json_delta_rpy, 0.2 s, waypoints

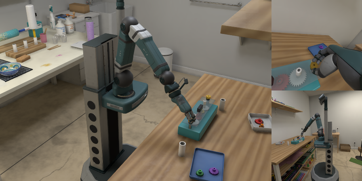R 536 -143 115, 30 26 -92, 67 -75 0, 17, tips 9 31 123, 25 62 125, 7 64 125. Base. Camera 862 -1312 925, -42 77 -48, 88 48 0

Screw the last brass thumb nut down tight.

{"arm": {"position": {"x": 0.4, "y": -0.2, "z": -1.1}, "rotation": {"roll": -0.4, "pitch": 0.6, "yaw": 0.5}, "grip": 0.37, "thumb": {"thumb_x": 2.7, "thumb_y": -12.1, "thumb_z": 1.2}, "index": {"index_x": 0.2, "index_y": 12.1, "index_z": 0.5}, "middle": {"middle_x": 0.0, "middle_y": 11.9, "middle_z": 0.3}}}
